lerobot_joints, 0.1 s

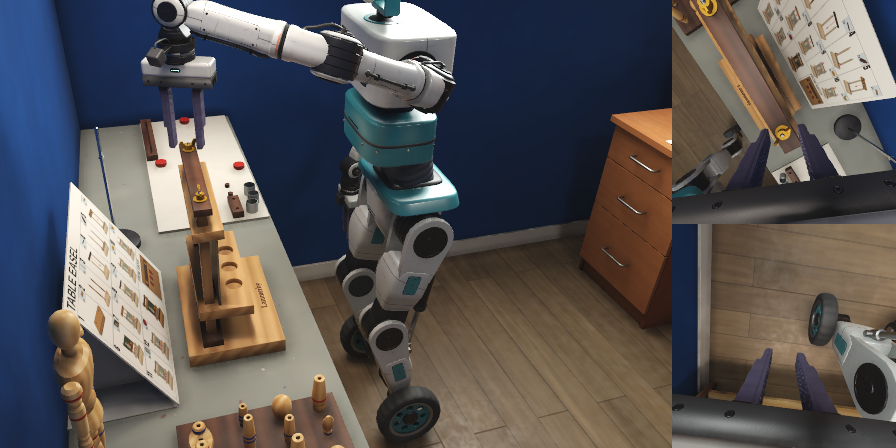R joints -40 26 -16 76 -163 31 14, 20 -341 467, 0 0 -100, 0 100 0, 36. L joints 117 27 -105 50 -71 104 -89, 580 278 1168, 0 1 -100, 93 -36 0, 43. Torso joints 396. Base. Camera 651 1476 1728, -26 -80 -54, -96 29 3
{"right_j1.pos": -40.0, "right_j2.pos": 25.7, "right_j3.pos": -15.7, "right_j4.pos": 75.8, "right_j5.pos": -163.5, "right_j6.pos": 31.0, "right_j7.pos": 14.3, "right_grip.pos": 28, "left_j1.pos": 117.4, "left_j2.pos": 27.4, "left_j3.pos": -104.8, "left_j4.pos": 50.1, "left_j5.pos": -70.7, "left_j6.pos": 104.2, "left_j7.pos": -89.1, "left_grip.pos": 34, "t1.pos": 396.3, "forward.pos": 0.0, "left.pos": 0.0, "turn_left.pos": 0.0}

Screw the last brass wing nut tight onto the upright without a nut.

{"right_j1.pos": -40.0, "right_j2.pos": 25.7, "right_j3.pos": -15.7, "right_j4.pos": 75.8, "right_j5.pos": -163.5, "right_j6.pos": 31.0, "right_j7.pos": 14.3, "right_grip.pos": 28, "left_j1.pos": 117.7, "left_j2.pos": 27.1, "left_j3.pos": -105.9, "left_j4.pos": 49.6, "left_j5.pos": -69.7, "left_j6.pos": 104.1, "left_j7.pos": -64.0, "left_grip.pos": 34, "t1.pos": 396.3, "forward.pos": 0.0, "left.pos": 0.0, "turn_left.pos": 0.0}
